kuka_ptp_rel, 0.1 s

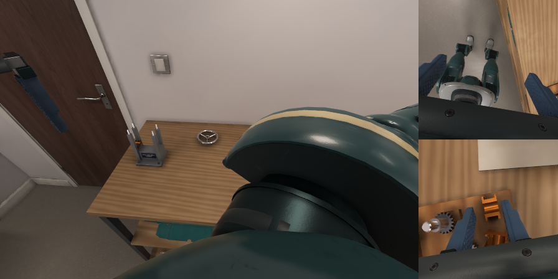R joints 65 131 -133 83 -104 34 109, -175 -726 62, -37 -33 -87, -65 76 0, 37. L joints 129 9 -90 88 -52 97 -99, 351 -32 445, 0 0 -100, 0 -100 0, 110. Torso joints 495. Base. Head -54 41. Camera 78 -68 571, 44 -61 -66, -81 -58 0

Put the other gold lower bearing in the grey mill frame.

R: PTP_REL {A1 0.43, A2 -0.32, A3 -0.56, A4 -0.16, A5 -0.41, A6 -0.16, A7 0.55}
